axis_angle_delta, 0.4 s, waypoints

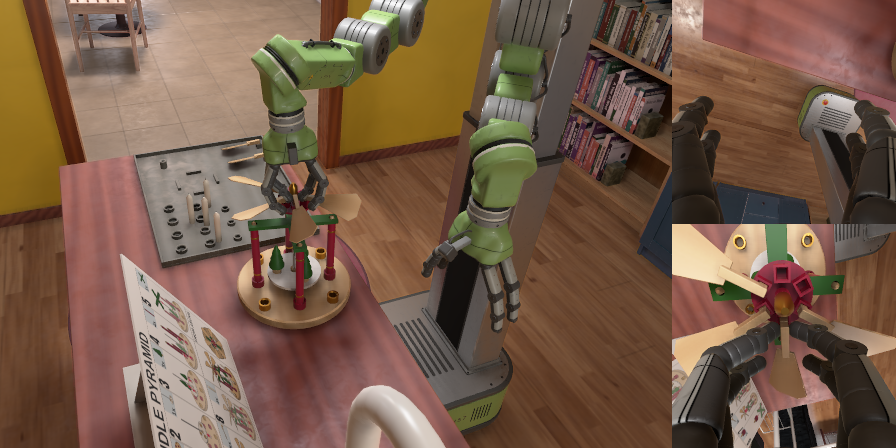R 526 212 264, -8 6 -100, -98 19 9, 6, tips 19 -10 147, 18 12 148, -18 27 147, -18 -27 146. L 335 499 235, 0 0 -100, 27 -96 0, 126, tips 18 74 147, 18 -74 147, -18 -74 147, -18 74 147. Base. Camera 810 1034 879, -32 -72 -61, -93 38 4

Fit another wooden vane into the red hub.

right position: -0.4 -0.2 1.5; rotation: 0.70 -0.72 0.05 8.3; gripper: 1.0; thumb: -0.1 -0.4 -0.1; index: 0.0 0.3 0.0; middle: 0.0 -0.3 0.0; ring: 0.0 0.3 0.0
left position: -0.1 -0.1 0.1
base: 0.0 0.0 0.0
